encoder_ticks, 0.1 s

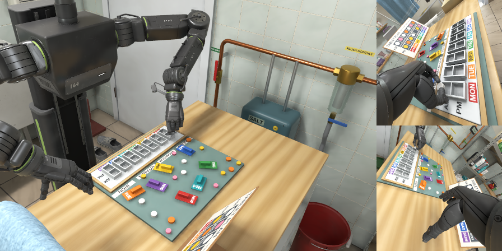R joints 118 81 -118 102 120 -61 -46, 465 -344 161, 0 0 -100, 50 87 0, 81, tips 13 -10 103, 18 89 104, 3 90 105, -11 90 102, -24 88 86. L joints 99 58 -122 133 52 -37 40, 397 118 43, 0 0 -100, -62 79 0, 6, tips 14 -25 91, 15 -51 92, 5 -36 58, -8 -35 51, -18 -33 46. Torso joints 697. Base. Camera 967 -589 699, -47 68 -57, 80 60 5
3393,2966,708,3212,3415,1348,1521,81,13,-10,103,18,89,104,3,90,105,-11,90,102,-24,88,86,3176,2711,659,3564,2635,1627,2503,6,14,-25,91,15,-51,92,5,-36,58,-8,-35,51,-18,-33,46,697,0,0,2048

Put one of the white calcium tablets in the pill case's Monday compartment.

3393,2966,708,3212,3414,1349,1521,81,13,-10,103,18,89,104,3,90,105,-11,90,102,-24,88,86,3169,2711,658,3572,2624,1624,2504,0,15,-27,90,15,-48,91,5,-36,58,-8,-35,51,-18,-33,46,697,0,0,2048
